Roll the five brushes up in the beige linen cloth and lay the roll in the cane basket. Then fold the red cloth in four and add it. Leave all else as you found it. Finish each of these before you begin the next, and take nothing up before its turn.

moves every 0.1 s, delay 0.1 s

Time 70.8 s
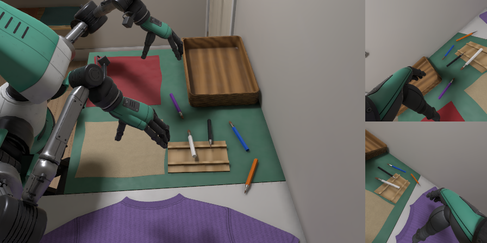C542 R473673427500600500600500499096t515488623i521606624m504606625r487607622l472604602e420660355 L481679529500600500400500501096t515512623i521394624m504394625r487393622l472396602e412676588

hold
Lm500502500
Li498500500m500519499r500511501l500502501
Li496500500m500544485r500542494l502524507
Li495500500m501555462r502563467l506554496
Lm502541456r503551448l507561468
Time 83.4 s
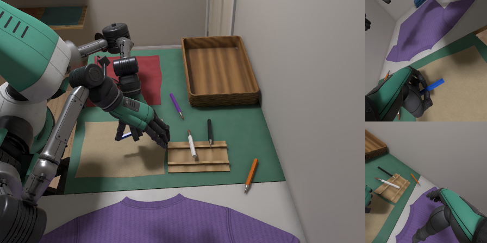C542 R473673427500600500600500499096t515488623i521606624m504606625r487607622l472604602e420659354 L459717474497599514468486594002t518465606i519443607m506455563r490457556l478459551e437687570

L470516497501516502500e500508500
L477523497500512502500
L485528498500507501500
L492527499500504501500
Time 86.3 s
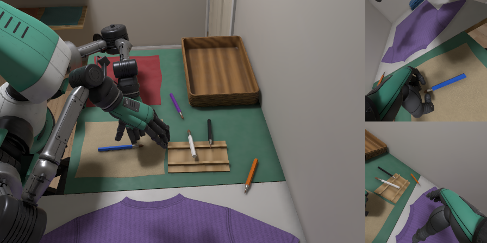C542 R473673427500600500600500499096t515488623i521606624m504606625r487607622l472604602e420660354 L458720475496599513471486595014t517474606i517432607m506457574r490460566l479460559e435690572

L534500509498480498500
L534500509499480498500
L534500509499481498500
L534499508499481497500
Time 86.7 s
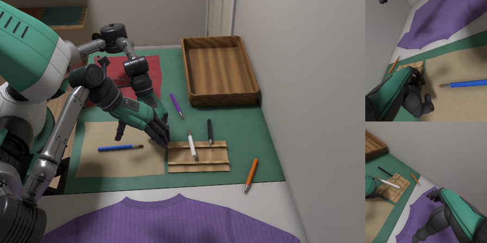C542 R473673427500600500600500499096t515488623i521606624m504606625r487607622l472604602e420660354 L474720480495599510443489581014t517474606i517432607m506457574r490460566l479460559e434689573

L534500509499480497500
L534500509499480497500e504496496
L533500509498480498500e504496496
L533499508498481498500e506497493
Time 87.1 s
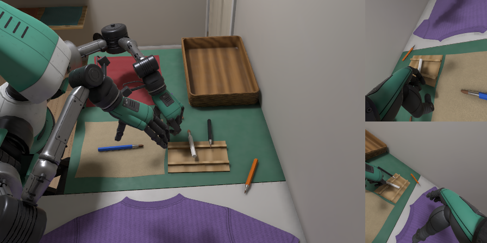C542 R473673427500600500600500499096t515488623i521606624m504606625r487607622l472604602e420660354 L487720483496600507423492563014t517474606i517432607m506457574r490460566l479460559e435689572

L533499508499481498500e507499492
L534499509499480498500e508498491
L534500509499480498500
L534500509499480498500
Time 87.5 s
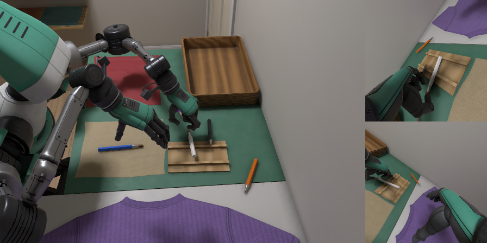C542 R473674427500600500600500499096t515488623i521606624m504606625r487607622l472604602e420660354 L501720487496600504408495540014t517474606i517432607m506457574r490460566l479460559e438688569

L534500509499481497500
L533500509498480497500
L530504508499482498500
L526508506499484498500
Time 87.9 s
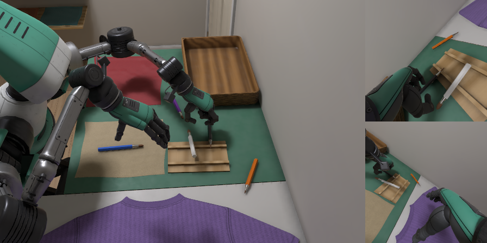C542 R473673427500600500600500499096t515488623i521606624m504606625r487607622l472604602e420660355 L515720490498600501401498514014t517474606i517432607m506457574r490460566l479460559e442688564

L519509504499489498500
L509505502
L502501501
hold
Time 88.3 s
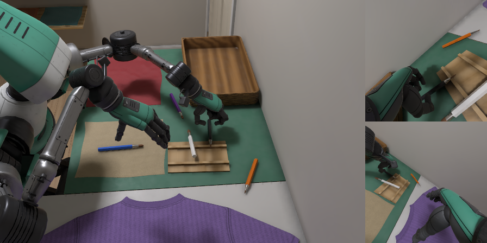C542 R473674427500600500600500499096t515488623i521606624m504606625r487607622l472604602e420660355 L521723492500600500400500501014t517474606i517432607m506457574r490460566l479460559e444689561

hold
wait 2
L499510500
L499519499e499504501
L499522499501499501500
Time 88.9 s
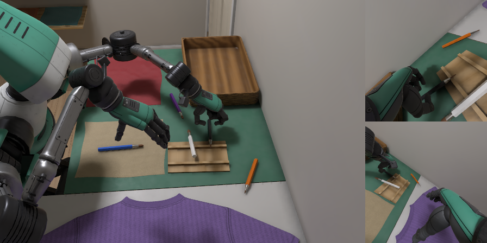C542 R473673427500600500600500499096t515488623i521606624m504606625r487607622l472604602e420660355 L521724492500600500400500501014t517474606i517432607m506457574r490460566l479460559e444690561

L500514500
L499508500500500500500
hold
hold
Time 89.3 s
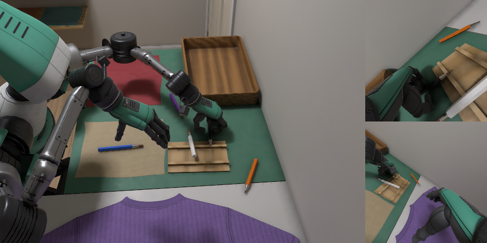C542 R473674427500600500600500499096t515488623i521606624m504606625r487607622l472604602e420660354 L521731492500600500400500501014t517474606i517432607m506457574r490460566l479460559e444691561

Lt500498500i500502500
Lt500495500i500504500
Li500504500
Li500505500
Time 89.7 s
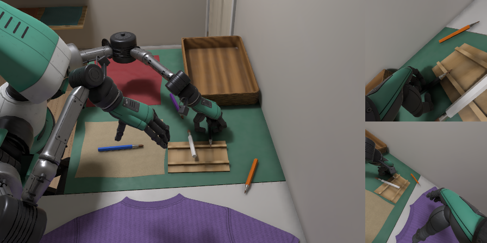C542 R473673427500600500600500499096t515488623i521606624m504606625r487607622l472604602e420660354 L521731492500600500400500501010t517471606i517435607m506457574r490460566l479460559e444691561

Li500505500
Lt500499500
Lt500498500i500505500
Lt500497500i500505500
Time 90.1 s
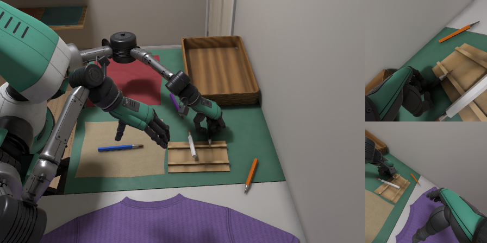C542 R473673427500600500600500499096t515488623i521606624m504606625r487607622l472604602e420660354 L521731492500600500400500501006t517468606i518439608m506457574r490460566l479460559e444691561

Lt500497500
Lt500501500i500501500
Lt501499498i501502498m500500499r500500499
Lt501497498i501504498m500500497r500500497l500500498
Li501503498
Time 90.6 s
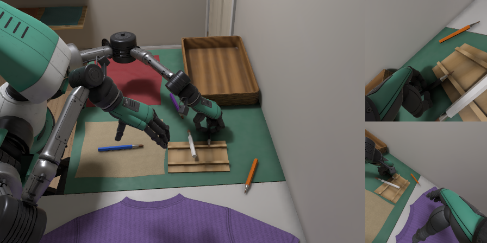C542 R473673427500600500600500499096t515488623i521606624m504606625r487607622l472604602e420660354 L521731492500600500400500501003t517467607i518442608m506457574r490460566l479460559e444691561

Lt500497499i500503499m500500497r500500497l500500497
Lt500497499i500504499m500500497r500500497
Lm500500497r500500497l500500498
Lm500500497r500499498l500499498
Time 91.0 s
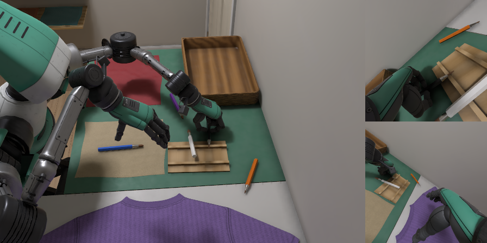C542 R473673427500600500600500499096t515488623i521606624m504606625r487607622l472604602e420660354 L521731492500600500400500501001t518466606i518443608m506456570r490460562l479460556e444691561

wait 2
Li501504498r499499499
L500500500
L500497500
L500492500
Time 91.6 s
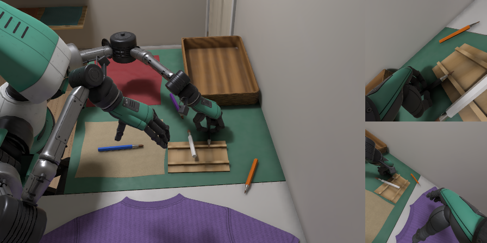C542 R473673427500600500600500499096t515488623i521606624m504606625r487607622l472604602e420660354 L521731492500600500400500501001t518466606i519443608m507456567r490458560l478459554e444691561

L500485500
L500481500t500495498i501506497m500499499r500500499l500500499
L500477500m500499498r500499498l500500498
L500476500
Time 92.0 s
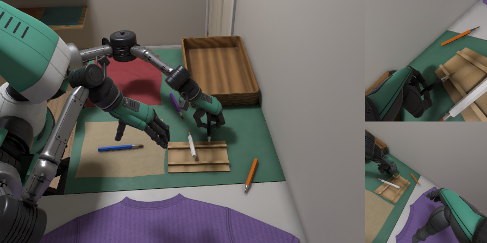C542 R473673427500600500600500499096t515488623i521606624m504606625r487607622l472604602e420660354 L521726492500600500400500501001t518466606i519443608m507456567r490458559l478459554e444690561

L500483500m500500497r500499498l500499498
hold
hold
hold
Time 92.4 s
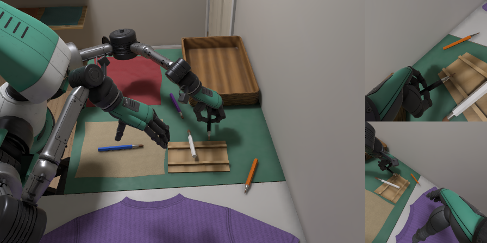C542 R473673427500600500600500499096t515488623i521606624m504606625r487607622l472604602e420660354 L521720492500600500400500501001t517466606i519443608m507456563r490457557l478458551e445687560

L488499496500507500500
L476499492499515501500
L468499490499519501500e488501518
L468499490499520501500e488500517
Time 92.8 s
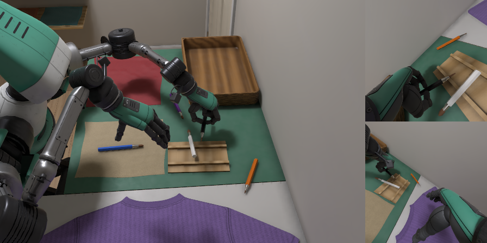C542 R473673427500600500600500499096t515488623i521606624m504606625r487607622l472604602e420660354 L515720490499600500401499514001t517466606i519443608m507456563r490457557l478458551e443688563

L469500490499520501500
L469500490499520502500
L469500490499519502500
L469499490499519501500
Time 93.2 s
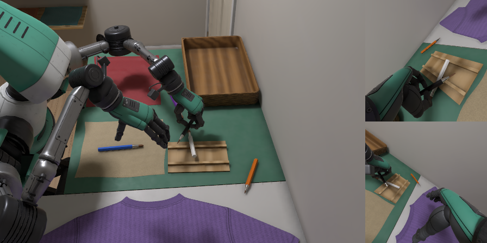C542 R473673427500600500600500499096t515488623i521606624m504606625r487607622l472604602e420660354 L504720486498600499407499537001t517466606i519443608m507456563r490457557l478458551e439689568

L470499490498519501500
L469500490498520502500
L469500490499520502500
L469499490499520501500e494500506
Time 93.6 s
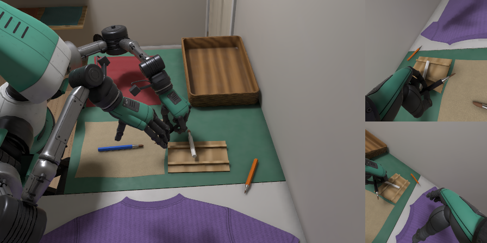C542 R473673427500600500600500499096t515488623i521606624m504606625r487607622l472604602e420660354 L490720481496600498422498563001t517466606i519443608m507456563r490457557l478458551e435690572

L470499490499519501500e495499505
L470499490499519501500
L469500490499519502500
L469500490499519502500
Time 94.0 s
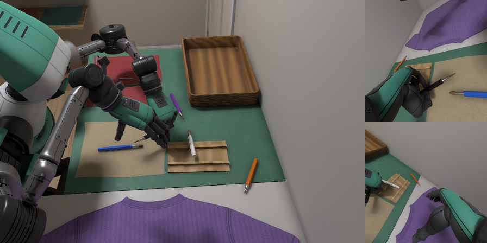C542 R473673427500600500600500499096t515488623i521606624m504606625r487607622l472604602e420660354 L478720477495600498442498581001t517466606i519443608m507456563r490457557l478458551e433691574

L469500490499520502500
L469500489499520501500
L470500489498519501500
L470501490499519502500
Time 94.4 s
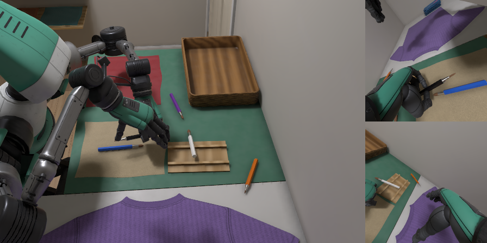C542 R473673427500600500600500499096t515488623i521606624m504606625r487607622l472604602e420660354 L466720473493600499466499594001t517466606i519443608m507456563r490457557l478458551e433692574

L470506490499519502500
L472511491499518501500e503506496
L481519494499512501500e500507499
L490522497499506501500
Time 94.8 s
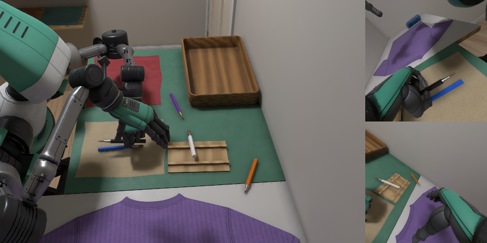C542 R473674427500600500600500499096t515488623i521606624m504606625r487607622l472604602e420660354 L454723469491600500491500600001t517466606i519443608m507456563r490457557l478458551e435695572

L496517499
L498507500500501500500t501496498i501505497r500500499
L500501500t500499499i500502499
Lt500501500i500499500r500500501
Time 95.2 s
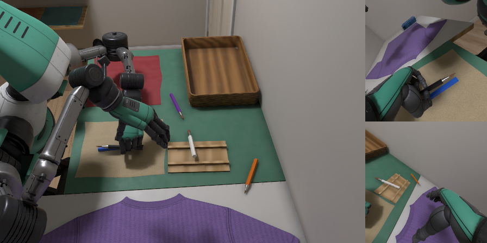C542 R473673427500600500600500499096t515488623i521606624m504606625r487607622l472604602e420660354 L453729469490600499494500600001t518466606i519443608m507456563r490457556l478458551e434697572

Lt500502500r500500501
Lt500503501i500498500
Lt500503500i500497500
Lt500504501i499493500m500501503r500500502l501501502
